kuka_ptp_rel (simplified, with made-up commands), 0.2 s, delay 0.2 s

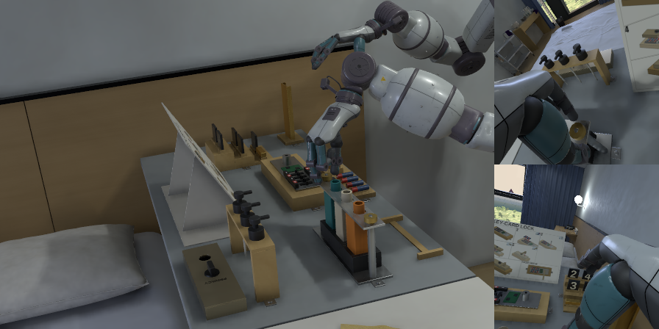R joints 22 38 -19 131 23 -61 47, 613 -135 272, 37 40 -84, 92 0 40, 119, tips 21 -14 152, 30 130 154, 6 130 154. L joints 32 29 -12 103 1 -100 58, 693 406 153, 1 0 -100, -63 -77 -1, 26, tips 22 -27 153, 22 -92 155, 9 -54 93. Torso joints 557. Camera 758 1831 737, 8 -93 -36, -99 -5 -10

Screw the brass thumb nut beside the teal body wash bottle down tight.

R: PTP_REL {A1 0.03, A2 -0.01, A3 -0.01, A4 -0.05, A5 0.02, A6 0.01, A7 -0.01}
L: PTP_REL {A1 0.08, A2 0.00, A3 -0.01, A4 -0.12, A5 0.02, A6 0.04, A7 -0.04}
L: GRIP(23.7)
L: SET_thumb({thumb_x 0.0, thumb_y 0.1, thumb_z -0.3})
L: SET_index({index_x 0.0, index_y 1.6, index_z 0.0})
L: SET_middle({middle_x -1.0, middle_y 0.1, middle_z -0.6})
